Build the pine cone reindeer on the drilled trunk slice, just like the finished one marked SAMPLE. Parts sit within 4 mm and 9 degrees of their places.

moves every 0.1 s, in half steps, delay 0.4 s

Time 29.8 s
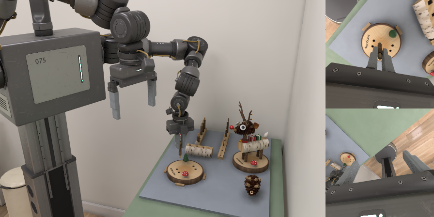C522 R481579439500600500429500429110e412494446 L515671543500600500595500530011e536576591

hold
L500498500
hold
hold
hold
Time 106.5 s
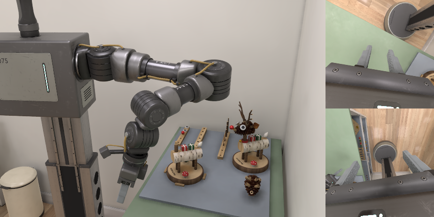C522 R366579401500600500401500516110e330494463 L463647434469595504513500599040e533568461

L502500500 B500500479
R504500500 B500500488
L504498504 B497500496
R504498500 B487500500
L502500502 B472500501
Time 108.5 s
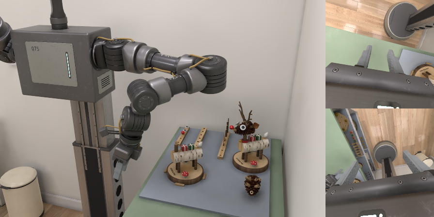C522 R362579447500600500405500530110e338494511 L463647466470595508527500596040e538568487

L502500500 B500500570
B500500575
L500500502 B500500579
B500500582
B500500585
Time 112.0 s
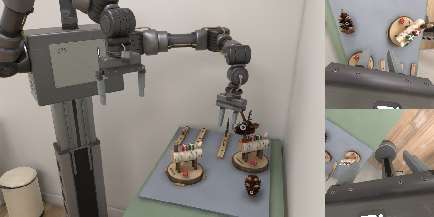C522 R470579461500600500414500448110e405494484 L567637532485598486413493549040e561557597

L563476514507424485500e495476486
L559478519503422484500e497480494
L554484529499422484500e499492508
L551488535498424482500e501500516
L548496544496424482500
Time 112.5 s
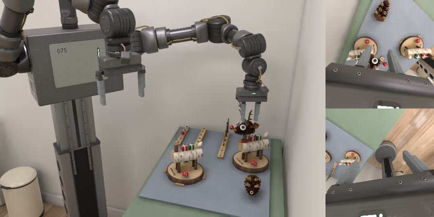C522 R470579461500600500414500448110e405494484 L587629531502600492401501485040e560547589

L546504550494426481500
L545516562490426481500
L544528574488428481500
L541542586487438483500
L538554594489452485500
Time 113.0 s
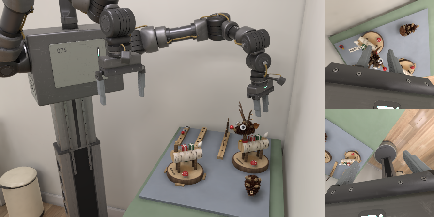C522 R470579461500600500414500448110e405494484 L601626539520598498433512427040e560547594

L532562595493468489500
L526568593497480494500
L522574588496486496500
L522576586496486496500
L524578587495482493500
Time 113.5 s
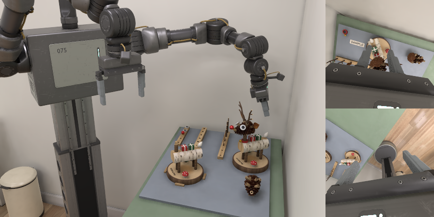C522 R470579461500600500414500448110e405494484 L611635560533594503481510402040e559556609

L524578587493478491500
L526576587491476491500
L531574585493478491500
L535574583495482493500
L537576582495486493500
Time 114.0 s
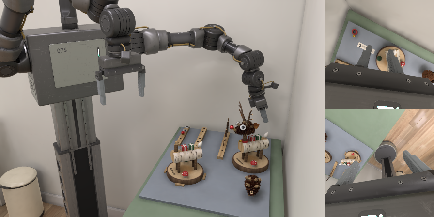C522 R470579461500600500414500448110e405494484 L617655582537593505497507400040e556564621

L537576576496490496500e502542482
L536576567498494498500e502558472
L528574549
L517568532
L507550511
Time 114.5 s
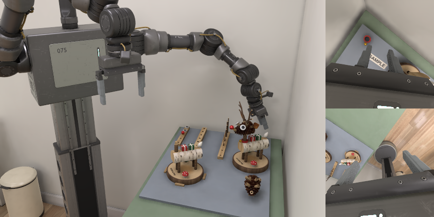C522 R470579461500600500414500448110e405494484 L626674604541591507514501401040e556572621

L500534502
L498516498
hold
hold
hold
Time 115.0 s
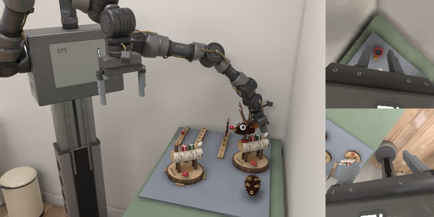C522 R471579461500600500414500448110e405494484 L631690613541591507516500401040e556585614

hold
hold
L500516498
L500530498498498500500
L500534500
L500526500
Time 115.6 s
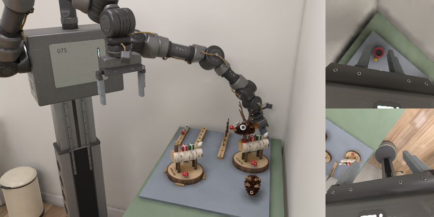C522 R470579461500600500414500448110e405494484 L631692613541591507516500401040e556586613

L500514500
hold
hold
hold
hold
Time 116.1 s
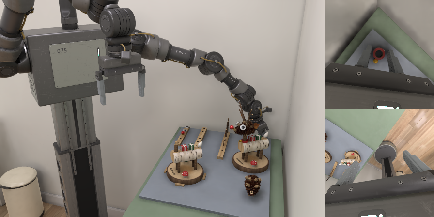C522 R470579461500600500414500448110e405494484 L631698613541591507517500401040e555593609

hold
L500500502
L502500504
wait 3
L498500498
L498500496
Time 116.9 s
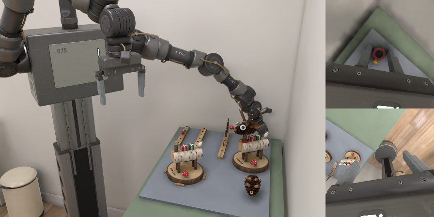C522 R470579461500600500414500448110e405494484 L632698613541591507517500401040e554593609

hold
hold
hold
hold
hold
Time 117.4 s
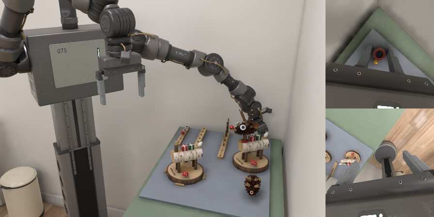C522 R470579461500600500414500448110e405494484 L631698613541591507517500401040e554593609

L500500498
hold
hold
hold
hold
L498500500500500500485
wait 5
L500490500
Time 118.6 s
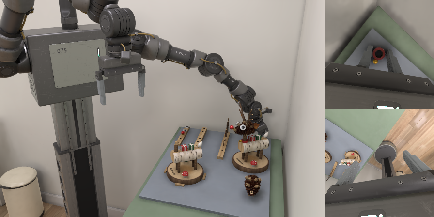C522 R470579461500600500414500448110e405494484 L631698613541591507517500401030e555593609

L500474500
L498448496
L491424485
L481408468
L472402449
L468404435
L468408429
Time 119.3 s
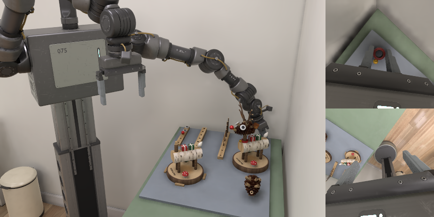C522 R471579461500600500414500448110e405494484 L631691612542591507517500401030e556583615

L469412423
L469414417
L471418415
L472420413
L472422407e516478455
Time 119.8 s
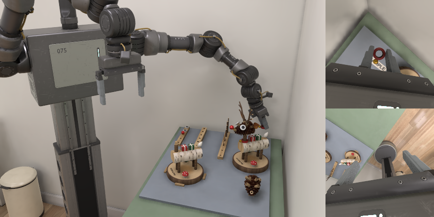C522 R470579461500600500414500448110e405494484 L624668598542591506516500401030e555569625

L474426403e517476441
L475432401e520474432
L475438399
L473446395
L469456393e512468407
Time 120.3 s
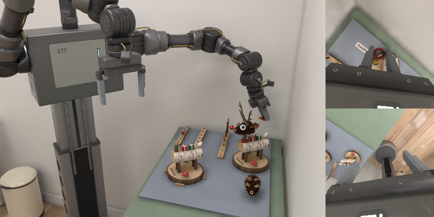C522 R470579461500600500414500448110e406493484 L617647576542591506516499401030e557564618

L466468389e507456398
L462478388e499448396
L452496389e493456393
L443510399e489472397
L432524408
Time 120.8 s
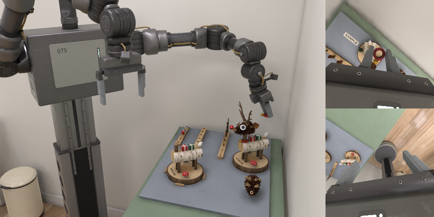C522 R470579461500600500414500448110e405494484 L610633550542591507517500401030e561556597

L423536421
L410544432e485508422
L402544445e482502428
L395540457e482504436
L389536464e478504434
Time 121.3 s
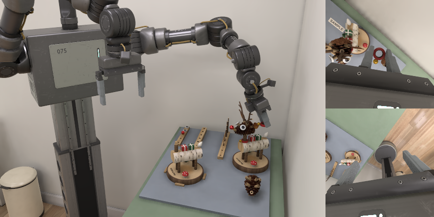C522 R470579461500600500414500448110e405494484 L597635524542591507517500401030e558551573

L384528474500500500500e474492435
L383518484500498500500e466484429
L382512497500494502500e464480433
L379506507502490502500e458474430
L382498522502486502500e452466431
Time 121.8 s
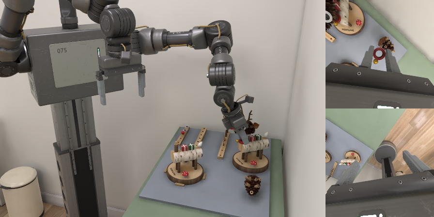C522 R470579461500600500414500448110e405494484 L571645512542591507517500401030e553551555

L385490534502484500500e448462433
L389488550500480500500e449466441
L396486565500476500500e452466450
L409490578502474502500e454472458
L418494589502474502500e459484462
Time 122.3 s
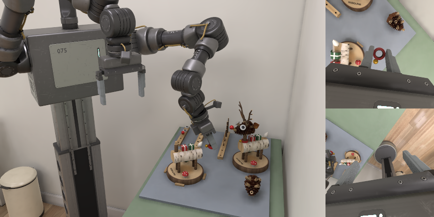C522 R470579461500600500414500448110e405494484 L541647513541591510523500403030e542544538

L436508583502476500500
L456528564502482500500
L477540538
L490538517
L498526504
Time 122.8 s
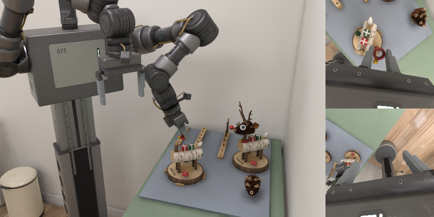C522 R470579461500600500414500448110e405494484 L517645531539591517542499409030e531539526

L500512500
hold
L498498500500498500500
hold
L500500500
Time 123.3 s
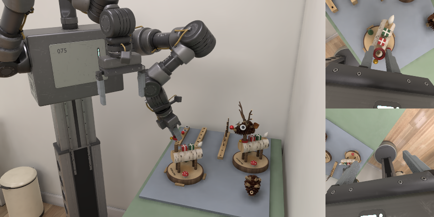C522 R470579461500600500414500448110e405494484 L513653538537590521547500412030e530548523

hold
hold
L500502502498498500500
L502506502498496502500
L502508502
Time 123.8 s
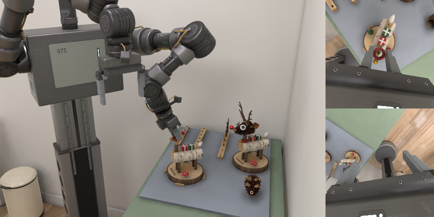C522 R470579461500600500414500448110e405494484 L513653538537590521548500412030e530548523

L502510500
L500512500
L498512500
L498512500
L498512500
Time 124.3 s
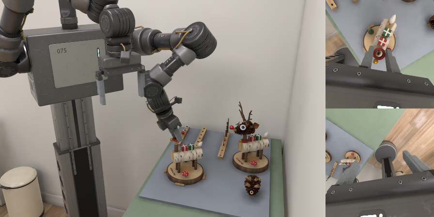C522 R470579461500600500414500448110e405494484 L513654539536591521550500413030e532549524

L500512502
L500512500
L500512500
L500512500
L500512500
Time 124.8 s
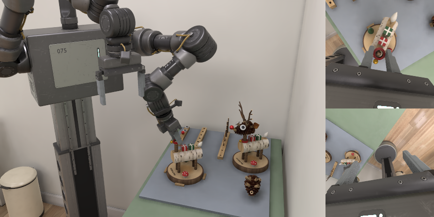C522 R470579461500600500414500448110e405494484 L513657538536591521550500413030e531553524

L500514500
L500514500
L500514500
L500500500
L502494500
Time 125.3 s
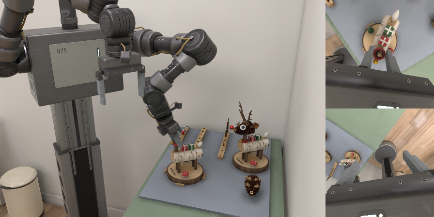C522 R470579461500600500414500448110e405494484 L513660538536591521550500413030e531555523

hold
hold
hold
hold
hold
